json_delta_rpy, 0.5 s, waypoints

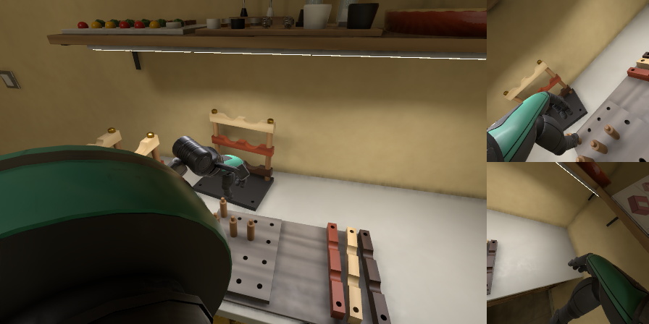R 465 -93 423, 0 0 -100, 100 0 0, 96, tips 15 -12 123, 21 106 124, 4 106 125, -13 107 122, -28 104 102. L 317 500 202, 12 7 -99, -89 -44 -14, 36, tips 15 -21 124, 24 -72 126, 6 -72 125, -10 -40 66, -22 -39 59. Base. Head 56 33. Camera 58 73 617, 47 69 -55, 82 -57 -1

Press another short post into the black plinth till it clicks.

{"right": {"position": {"x": -0.8, "y": 0.7, "z": 0.4}, "rotation": {"roll": -0.1, "pitch": -0.1, "yaw": 0.0}}, "left": {"position": {"x": -0.5, "y": 0.8, "z": -0.3}, "rotation": {"roll": -0.4, "pitch": 0.3, "yaw": -0.6}, "thumb": {"thumb_x": 0.2, "thumb_y": 0.0, "thumb_z": 0.0}, "index": {"index_x": 0.0, "index_y": -0.1, "index_z": 0.0}, "middle": {"middle_x": 0.0, "middle_y": -0.1, "middle_z": 0.0}, "ring": {"ring_x": 0.0, "ring_y": 0.0, "ring_z": -0.4}, "little": {"little_x": 0.1, "little_y": 0.0, "little_z": 0.0}}, "base": {"forward": 34.6, "left": -25.7, "turn_left": 6.4}}
